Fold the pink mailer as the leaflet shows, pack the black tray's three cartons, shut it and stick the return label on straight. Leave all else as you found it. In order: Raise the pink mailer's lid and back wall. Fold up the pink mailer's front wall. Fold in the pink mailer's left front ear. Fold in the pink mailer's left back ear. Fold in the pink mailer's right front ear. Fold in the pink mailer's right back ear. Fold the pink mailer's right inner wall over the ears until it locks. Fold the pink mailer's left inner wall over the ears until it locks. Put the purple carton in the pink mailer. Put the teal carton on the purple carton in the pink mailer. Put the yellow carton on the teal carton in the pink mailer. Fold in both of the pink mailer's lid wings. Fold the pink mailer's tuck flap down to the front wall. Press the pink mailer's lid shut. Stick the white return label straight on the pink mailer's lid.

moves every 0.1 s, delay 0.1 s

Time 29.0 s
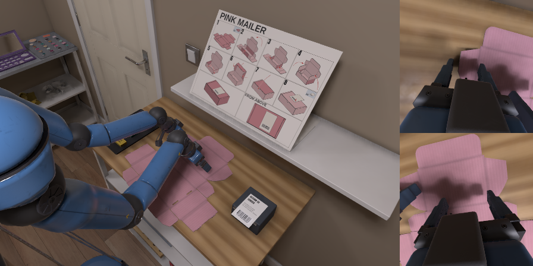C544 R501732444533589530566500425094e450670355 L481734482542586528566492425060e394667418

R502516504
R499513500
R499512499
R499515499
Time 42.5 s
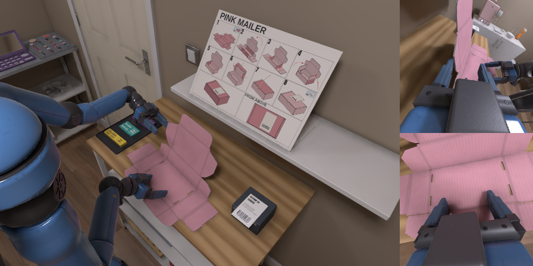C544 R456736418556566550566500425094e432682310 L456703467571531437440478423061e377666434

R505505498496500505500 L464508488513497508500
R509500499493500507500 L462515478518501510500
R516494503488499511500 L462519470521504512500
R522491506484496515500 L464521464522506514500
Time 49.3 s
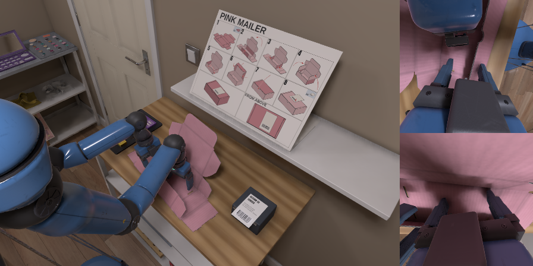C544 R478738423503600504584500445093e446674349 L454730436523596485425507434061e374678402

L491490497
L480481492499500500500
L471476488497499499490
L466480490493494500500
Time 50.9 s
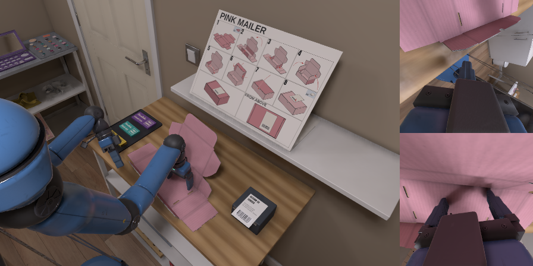C544 R478738423503600503584500445093e446674349 L418728434542574447520436426000e357682395

L510522505480481507500
L508517504485486505500
L505511503491491503500
L504506503496495502500
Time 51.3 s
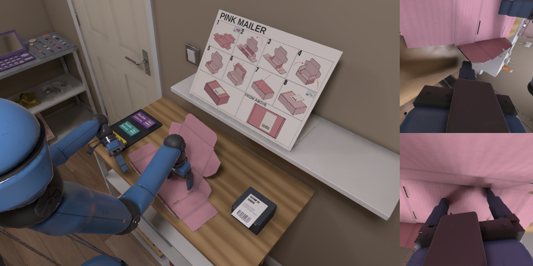C544 R478738423503600503584500445093e446674349 L421735435549564441540423450000e359681399

L502503502
hold
L501501502
L502501503
L505499505
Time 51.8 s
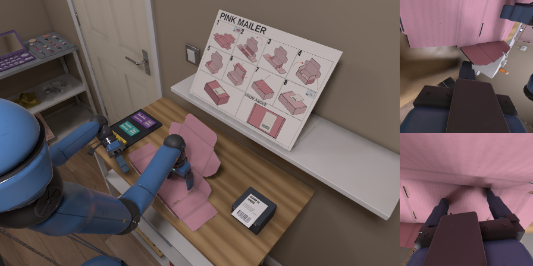C544 R478738423503600503584500445093e446674349 L421735435550564442541423451000e359681400

L509497509
L514495513
L518493517499501500500
L521492515
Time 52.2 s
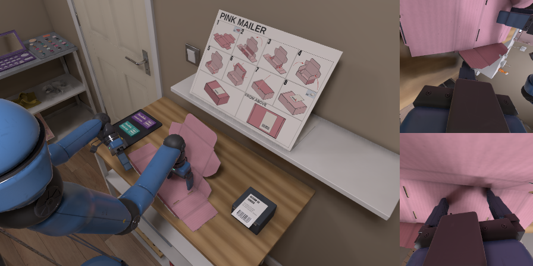C544 R478738423503600503584499445093e446674349 L426733438549564441541423451000e362680405

L523492512
L524493506
L524494499
L523497493
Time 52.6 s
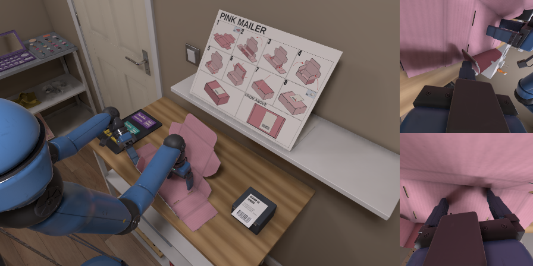C544 R478738423503600503584499445093e446674349 L435730441549564440541423451000e367678409

L522498489
L520500485
L517501482
L512502485
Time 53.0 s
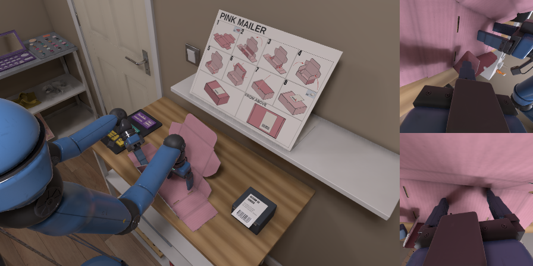C544 R478738423503600503584499445093e446674349 L444728435549564441541423451000e368679407

L508503490
L505502496500500500500
L502501502
L499500512
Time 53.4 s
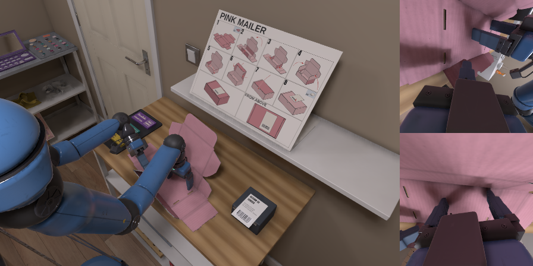C544 R478738423503600503584500445093e446674349 L447729430549564441541423450000e368679405

L497498523
L493496534500496500500
L490496542500492500500
L489503547499489500500
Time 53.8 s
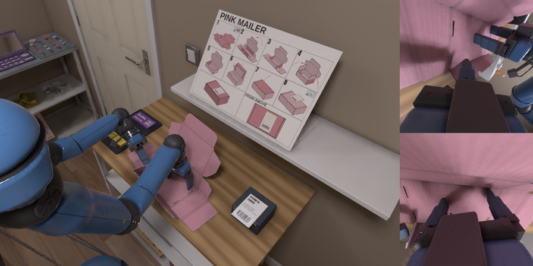C544 R478738423503600503584500445093e446674349 L444727441552564443543423452000e369678411

L491512550499487500500
L501516549500483501500
L512515546500481501500
L520513542500480501500
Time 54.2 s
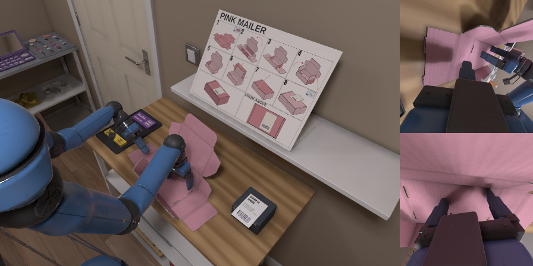C544 R478738423503600503584499445093e446674349 L442731462563564455552423464000e370674421

L525511537501482501500
L529508529501487500500
L530506521500493500500
L527504506
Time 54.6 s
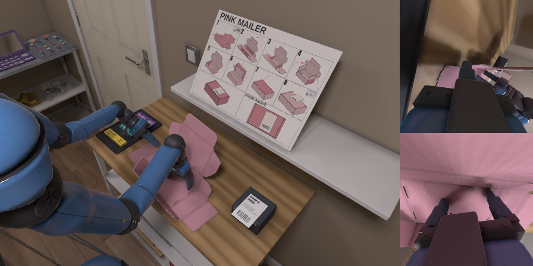C544 R478738423503600503584500445093e446674349 L453735476571564471559423476000e376669429

L523502492
L516502483500502500500
L509500481500505500500
L502499482500506500500
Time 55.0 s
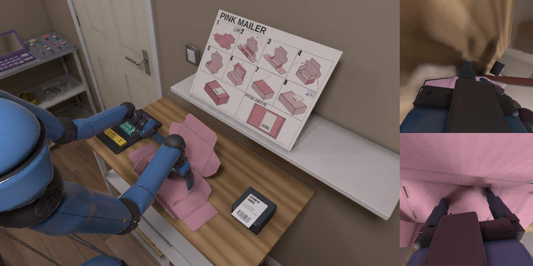C544 R478738423503600503584499445093e446674349 L460734472571564470559423475000e378669427

L497498486500505500500
L492496483499506501500
L490494479499507501500
L493493477500508500500
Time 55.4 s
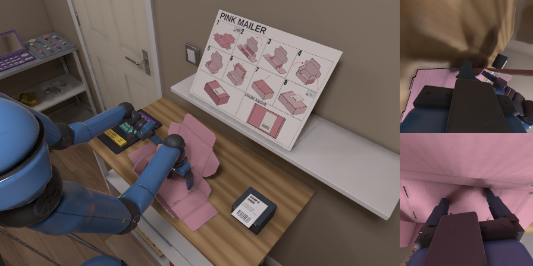C544 R478738423503600503584499445092e446674349 L457731465568564464557423470000e375673421

L498493476500507500500
L504494476499506500500
L510497476499504500500
L516500479500502500500
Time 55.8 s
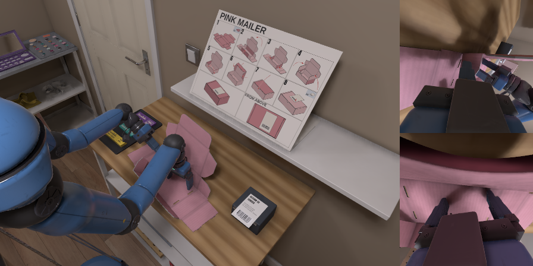C544 R478738423503600503584500445092e446674349 L457728454564564458553423465000e373676415

L518502482500502500500
L516502487499501500500
L512503491
L508502496
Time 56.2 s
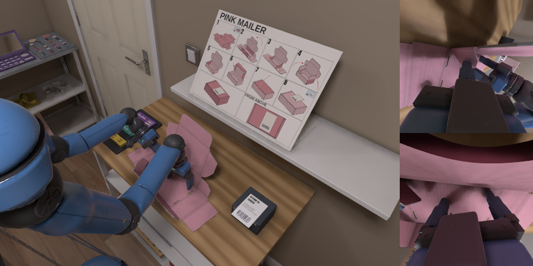C544 R478738423503600503584500445092e446674349 L463728446563564457553423464000e375676412

L501501501
L489497504500501500500
L478494504500502501500
L472494504504502504500
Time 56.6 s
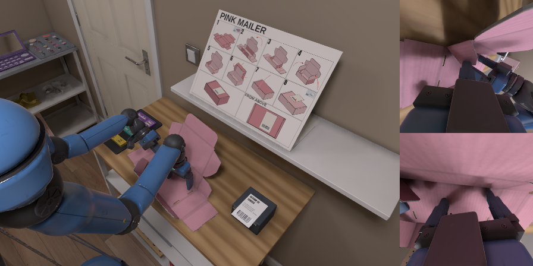C544 R478738423503600503584500445092e446674349 L460727445563564456553423463000e372677411

L471496502509502506510
L482498501509502506500
R500516497 L495499500507502505500
R500509497499502496500 L501499499509502507500
